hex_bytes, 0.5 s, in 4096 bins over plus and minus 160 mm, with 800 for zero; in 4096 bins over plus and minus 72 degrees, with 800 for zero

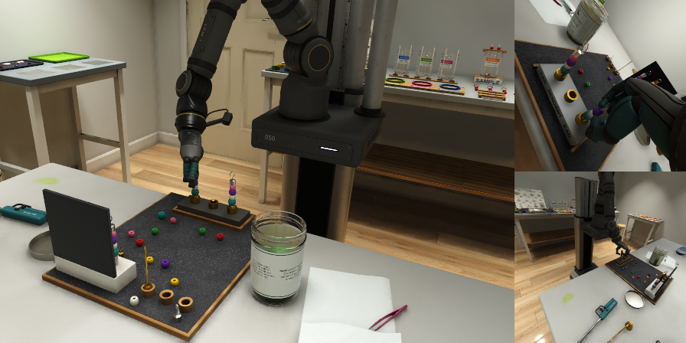R -118 388 808, 0 100 -5, -1 -5 -100, 9, tips 14 23 90, 15 53 92, 5 36 58. Base. Camera 1201, 2 40 92, 100 -4 0

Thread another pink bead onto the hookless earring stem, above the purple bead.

7DC84F7127FB80B749DC68008008007F380E80480180082F800800800
